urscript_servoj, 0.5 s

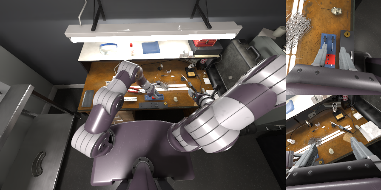R joints 57 -6 50 132 134 49 10, 325 -375 279, 77 -19 -62, -30 -95 -9, 94. L joints -28 69 10 80 78 35 41, 429 -147 68, -10 -58 -81, -99 11 4, 36. Torso joints 762. Base. Camera 7 -5 869, 47 -2 -88, -5 -100 0
servoj([0.9993, -0.1086, 0.8702, 2.3088, 2.3405, 0.8590, 0.1741]) # right
rq_move(0) # right
servoj([-0.4884, 1.1975, 0.1799, 1.3926, 1.3593, 0.6032, 0.7139]) # left
rq_move(156) # left
set_torso([0.762])
set_base([0.000, 0.000, 0.0000])

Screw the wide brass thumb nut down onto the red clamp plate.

servoj([0.9985, -0.1097, 0.8702, 2.3098, 2.3411, 0.8591, 0.1739]) # right
servoj([-0.6868, 1.3134, -0.0215, 1.2792, 0.6336, 0.6251, 1.4360]) # left
set_base([0.000, 0.000, 0.0003])
